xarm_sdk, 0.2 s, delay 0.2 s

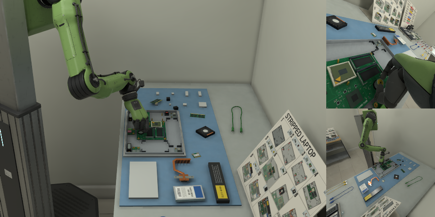R 196 -426 26, 2 1 -100, -37 -93 -1, 6, tips 17 32 107, 18 62 108, 6 45 64, -10 42 58. Base. Camera -979 -1325 978, 72 48 -49, 57 -82 4
arm.set_servo_cartesian([196.1, -426.1, 25.7, -179.4, -0.7, -21.7])
arm.set_gripper_position(54)
arm.move_thumb(17.4, 32.0, 106.7)
arm.move_index(17.9, 61.8, 107.5)
arm.move_middle(6.2, 44.6, 64.2)
arm.move_ring(-10.0, 42.2, 57.5)
base.move(0.0, 0.0, 0.0)

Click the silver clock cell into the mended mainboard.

arm.set_servo_cartesian([194.8, -425.4, 13.7, -178.7, -0.5, -21.7])
arm.set_gripper_position(0)
arm.move_thumb(17.6, 35.7, 104.9)
arm.move_index(18.4, 58.2, 106.5)
arm.move_middle(6.2, 44.6, 64.6)
arm.move_ring(-10.0, 42.0, 57.6)
base.move(-0.1, 0.0, 0.0)
